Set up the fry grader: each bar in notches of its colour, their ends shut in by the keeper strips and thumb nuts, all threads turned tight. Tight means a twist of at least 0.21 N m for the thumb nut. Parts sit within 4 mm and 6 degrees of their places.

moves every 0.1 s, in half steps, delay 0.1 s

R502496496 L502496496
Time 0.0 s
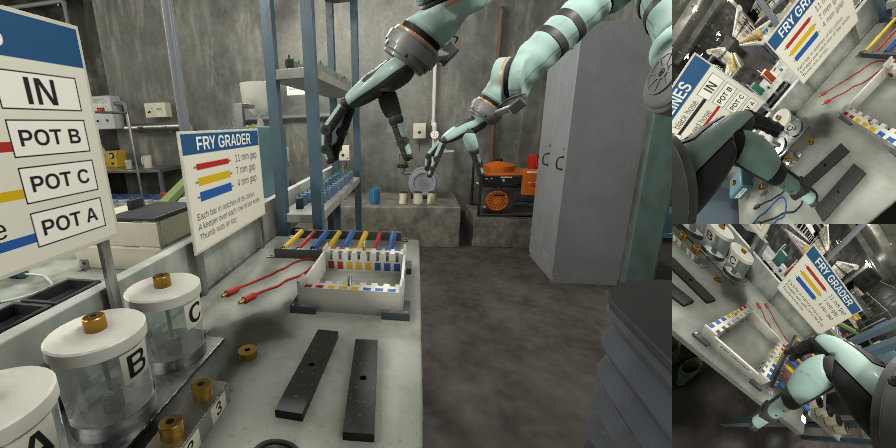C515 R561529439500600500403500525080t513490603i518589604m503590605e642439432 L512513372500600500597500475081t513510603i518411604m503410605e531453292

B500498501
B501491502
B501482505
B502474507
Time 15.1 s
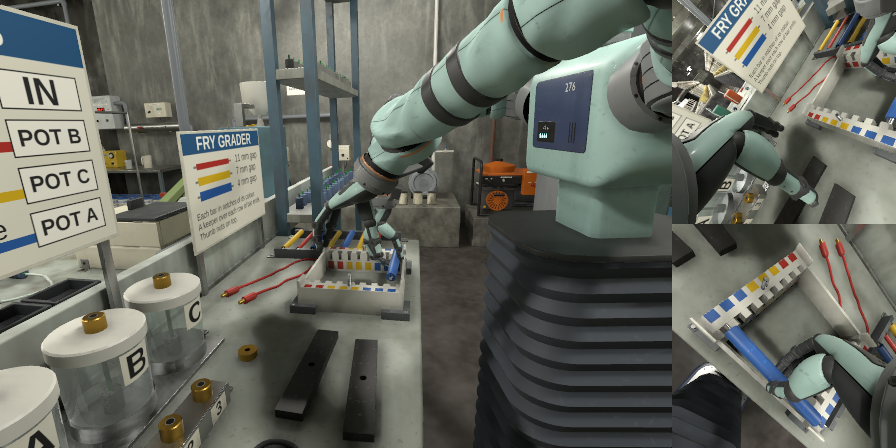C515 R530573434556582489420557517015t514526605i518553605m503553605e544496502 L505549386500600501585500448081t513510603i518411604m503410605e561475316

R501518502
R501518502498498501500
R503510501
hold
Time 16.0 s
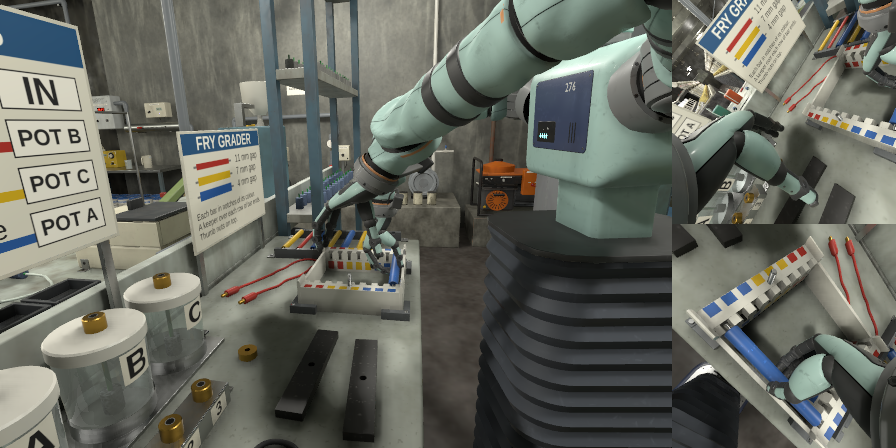C515 R530577434556582490419557513015t514526605i518554606m503554605e544499502 L505549386500600501585500448081t513510603i518411604m503410605e561475316

Rt500498500i500502500m500502500
Rt500498499i500503500m500503500
hold
Rt500498500
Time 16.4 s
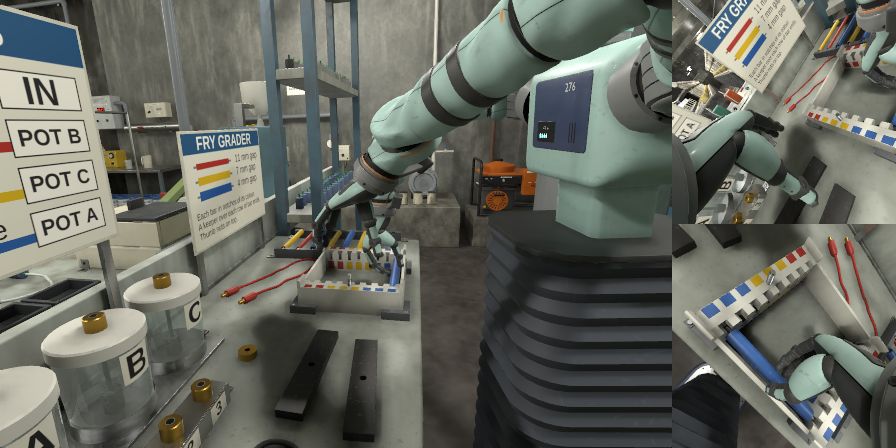C515 R529577434556582490419557513020t513523605i518556606m503556606e544499502 L505549386500600501585500448081t513510603i518411604m503410605e561475316

hold
hold
R501496502t499499500
R499482503
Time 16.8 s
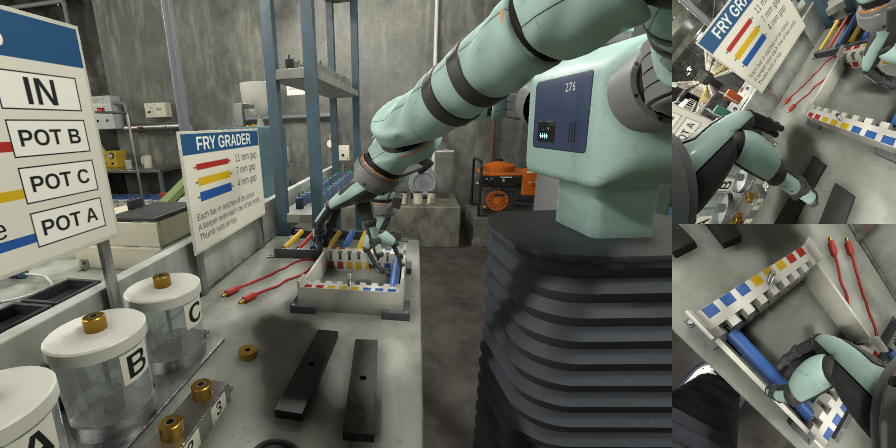C515 R529577434556582490419557513022t513522605i518557606m503557606e544499502 L505549386500600501585500448081t513510603i518411604m503410605e561475316

R493458504501500502500
R489442516502500506500
R487440539501500513500
R485456565503502519500
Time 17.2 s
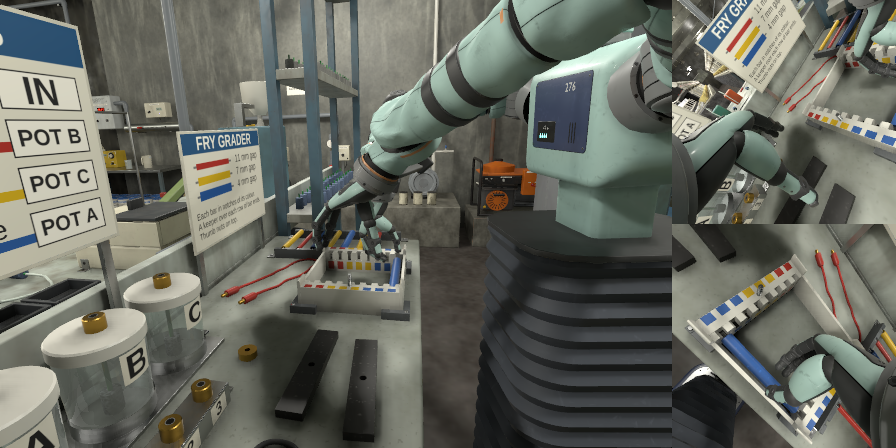C515 R527568436553584491417554514023t513521605i518557606m503557606e544494504 L505549386500600501585500448081t513510603i518411604m503410605e561475316

R480478587504502521500
R476492599506502520500
R475496602506502520500
R477498601504500521500
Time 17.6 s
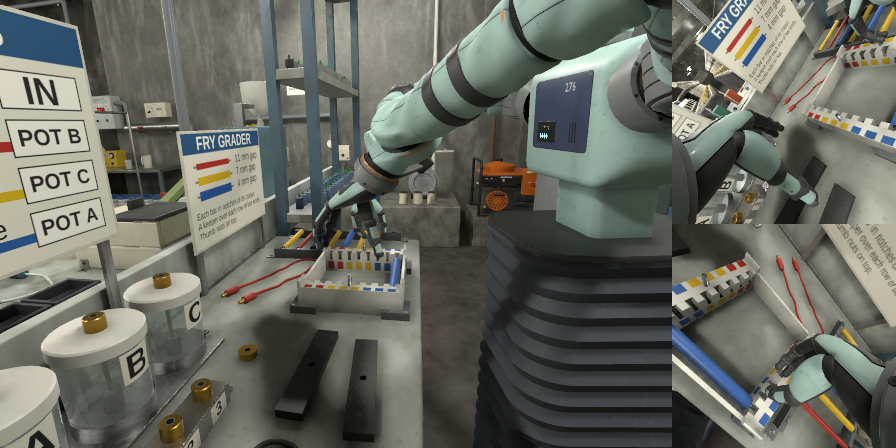C515 R521564455539592493410539517023t513521605i518557606m503557606e549487518 L505549387500600501585500448081t513510603i518411604m503410605e561475316

R476498599505500523500
R476498599505502523500
R476496599504502521500
R476496599506502520500
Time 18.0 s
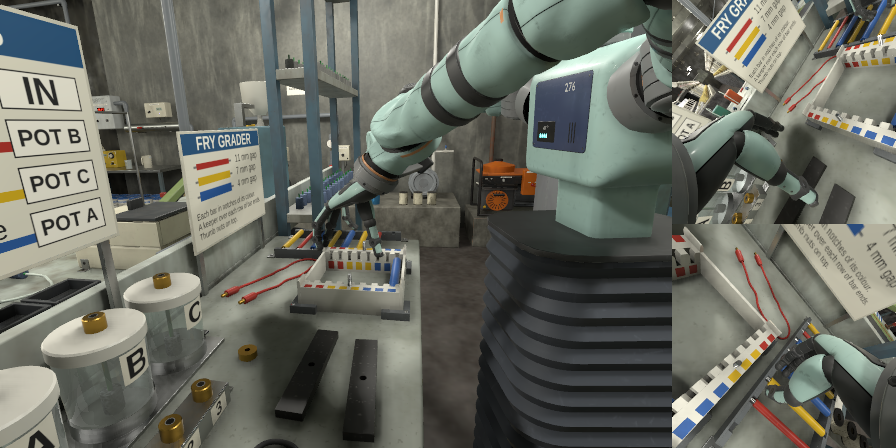C515 R514564478522597495404523518023t513521605i518557606m503557606e559487535 L505549387500600501585500448081t513510603i518411604m503410605e561475316

R476498599507502522500
R478510591505500523500
R481528577504500521500
R487542554503502515500
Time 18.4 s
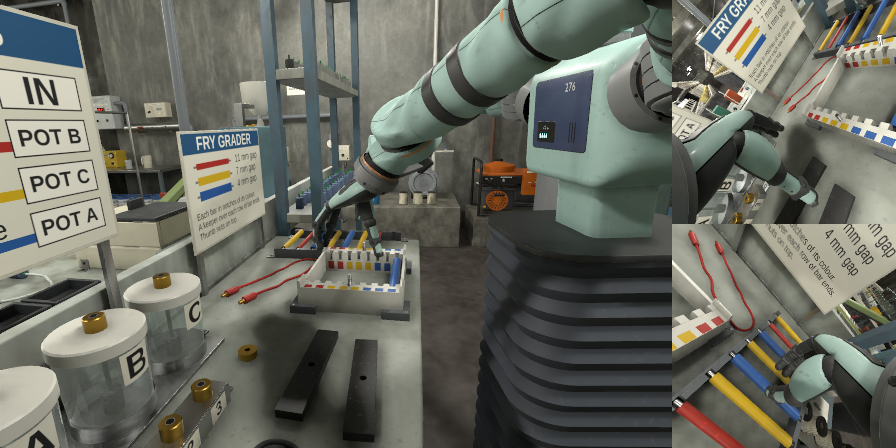C515 R509566497508600498402508519023t513521605i518557606m503557606e570488546 L505549387500600500585500448081t513510603i518411604m503410605e561475316

R496548524503502508500
R500536504503500505500
R502516499
hold
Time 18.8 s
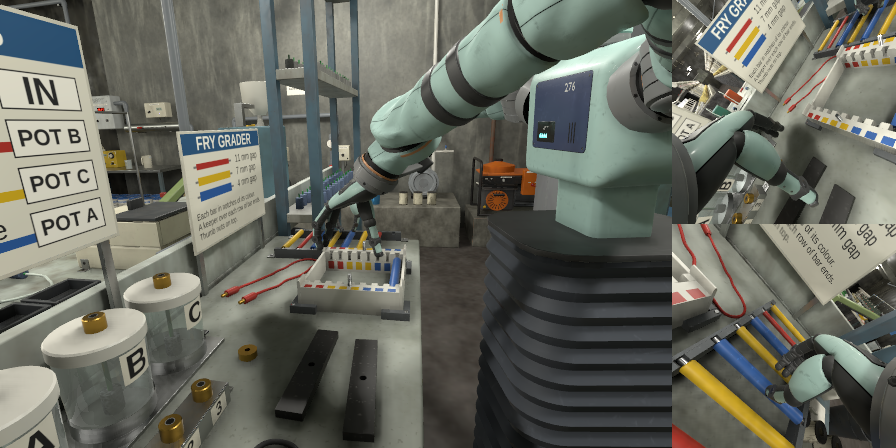C515 R506576504500600501402500520023t513521605i518557606m503557606e573494548 L505549387500600500585500448081t513510603i518411604m503410605e561475316

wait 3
R502496499
hold
hold
R502496499
hold
hold
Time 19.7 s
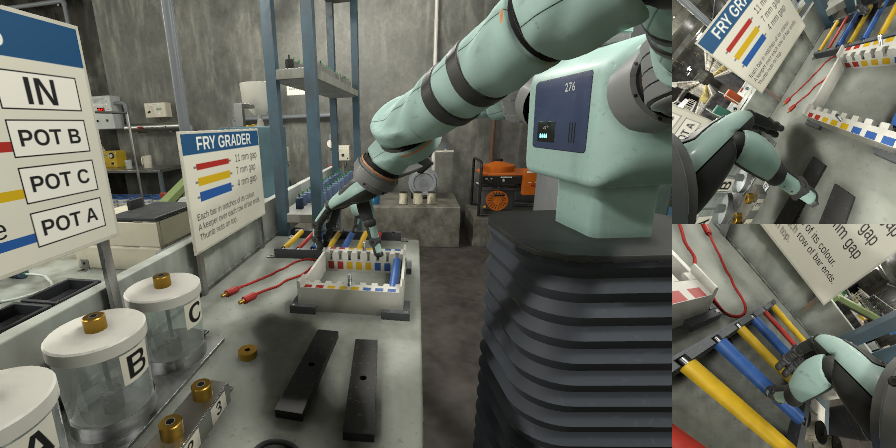C515 R506576504500600501402500520023t513521605i518557606m503557606e573495548 L505549387500600500585500448081t513510603i518411604m503410605e561475316

R502514499498500501500t500499500i500502500m500502500e494506494
R502532499
R503534498
R503528498 L503498501
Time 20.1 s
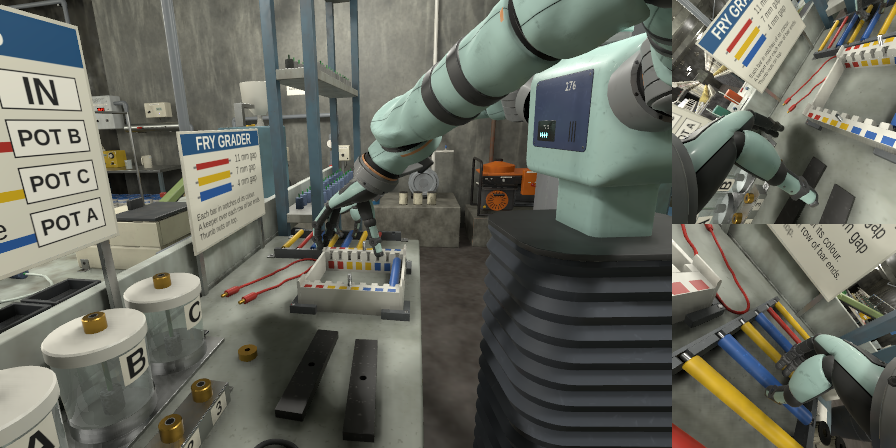C515 R506579504500600500402500520025t512521605i518558606m503558606e572496547 L505549387500600500585500448081t513510603i518411604m503410605e561475316

R502514499
hold
hold
Rt500504500i500496500m500497500
Rt500506500i500494500m500495500
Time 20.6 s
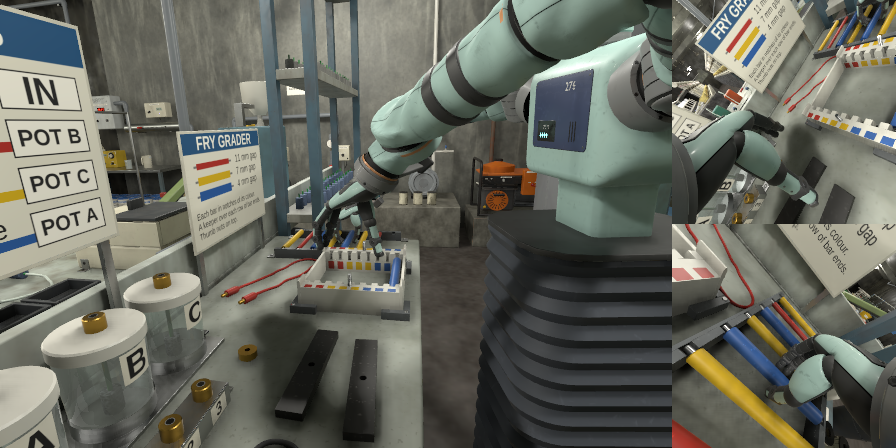C515 R506584504500600500402500520025t512520605i518559606m503558605e571499546 L505549387500600500585500448081t513510603i518411604m503410605e561475317

Ri500494500m500494500
Rt500505500i500493500m500494500
Rt501500500m500494500
Rt500504499i499497499m500499499
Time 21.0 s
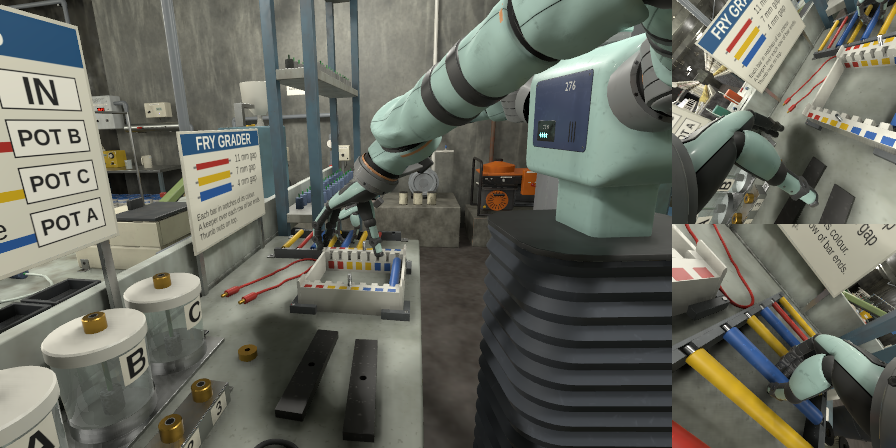C515 R506584504500600500402500520016t512525605i518553606m503553606e571499546 L505549387500600500585500448081t513510603i518411604m503410605e561475317

R502492499t501507498i499497498
R502470499499502498500
R503444498498502497500t501509498i500495499m500497499
R505426485497500492500t500508498
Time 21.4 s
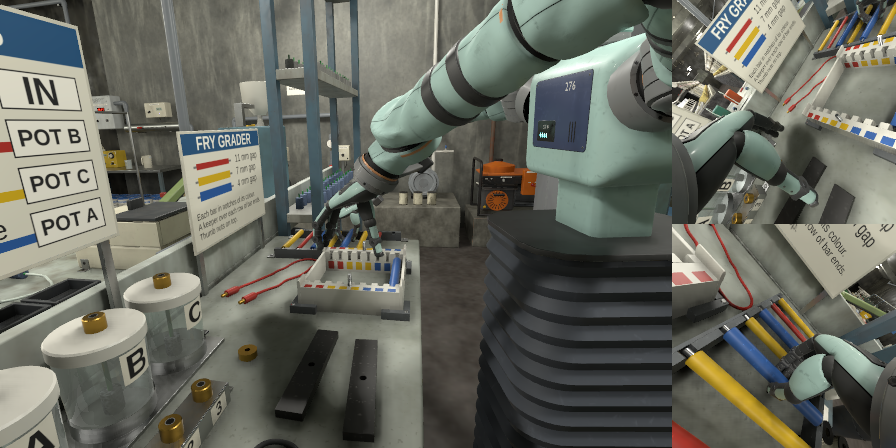C515 R506581504500600500402500521015t513525605i517553605m503553605e572498547 L505549387500600500585500448081t513510603i518411604m503410605e561475317

R508420469497500488500
R514442441496500483500e471460478
R520468416496500479500
R521484403498500478500
